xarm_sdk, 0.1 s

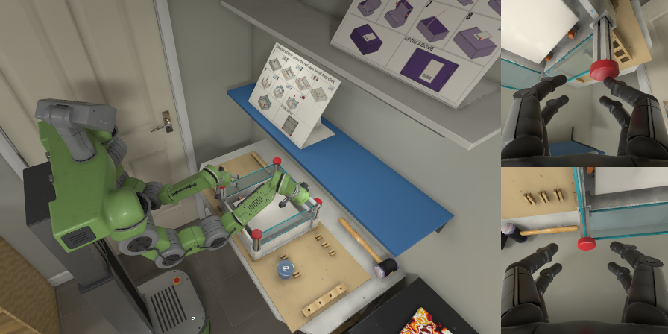R 749 -238 239, 65 -3 -76, 8 100 2, 77, tips 18 -47 147, 18 46 147, -18 46 147, -18 -46 147. L 512 69 216, 50 44 -74, -70 71 -4, 54, tips 17 36 146, 18 -35 147, -18 -34 146, -18 34 146. Base. Camera 117 -812 1240, 36 61 -70, 86 -51 0
right.set_servo_cartesian([749.4, -237.7, 239.2, 178.2, 40.4, 174.1])
right.set_gripper_position(519)
right.move_thumb(18.1, -46.6, 146.6)
right.move_index(18.4, 46.4, 146.8)
right.move_middle(-18.4, 46.2, 146.7)
right.move_ring(-18.4, -46.2, 146.5)
left.set_servo_cartesian([511.9, 69.4, 216.2, -176.7, 41.9, -133.5])
left.set_gripper_position(367)
left.move_thumb(16.9, 35.9, 145.8)
left.move_index(18.4, -34.6, 146.8)
left.move_middle(-18.4, -33.7, 146.4)
left.move_ring(-18.4, 33.7, 146.5)
base.move(0.0, 0.0, 0.0)

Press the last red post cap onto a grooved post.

right.set_servo_cartesian([710.4, -269.8, 230.4, 175.7, 36.2, 166.5])
right.set_gripper_position(527)
right.move_thumb(18.1, -47.0, 146.6)
right.move_index(18.4, 47.2, 146.7)
right.move_middle(-18.4, 47.0, 146.7)
right.move_ring(-18.4, -47.0, 146.5)
left.set_servo_cartesian([514.2, 67.2, 199.2, -173.8, 41.3, -131.6])
left.set_gripper_position(264)
left.move_thumb(22.7, 27.0, 146.8)
left.move_index(18.4, -35.0, 146.7)
left.move_middle(-18.4, -33.0, 146.6)
left.move_ring(-18.4, 33.7, 146.3)
base.move(-0.1, -0.1, 0.0)
